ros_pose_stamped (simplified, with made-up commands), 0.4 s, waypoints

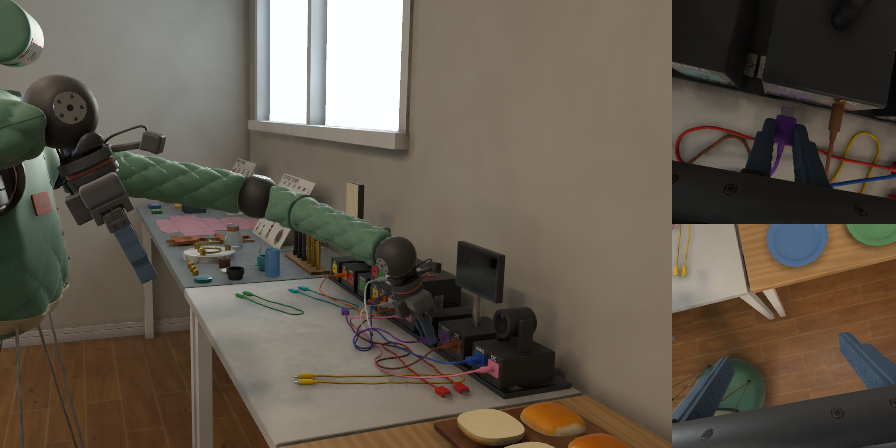R 394 -525 352, 41 8 -91, 20 -98 0, 110. L 952 -31 54, 41 8 -91, 19 -98 0, 19. Base. Camera 498 -1392 549, 17 97 -17, 99 -17 2
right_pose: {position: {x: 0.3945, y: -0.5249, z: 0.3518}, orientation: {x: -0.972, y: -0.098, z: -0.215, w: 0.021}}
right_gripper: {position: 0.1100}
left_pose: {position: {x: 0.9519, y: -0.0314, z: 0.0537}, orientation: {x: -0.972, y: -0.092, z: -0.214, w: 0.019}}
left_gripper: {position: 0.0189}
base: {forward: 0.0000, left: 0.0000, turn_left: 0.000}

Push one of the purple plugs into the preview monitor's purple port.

right_pose: {position: {x: 0.3938, y: -0.5252, z: 0.3519}, orientation: {x: -0.972, y: -0.098, z: -0.215, w: 0.021}}
left_pose: {position: {x: 0.9749, y: -0.0263, z: 0.0547}, orientation: {x: -0.972, y: -0.093, z: -0.215, w: 0.019}}
left_gripper: {position: 0.0000}
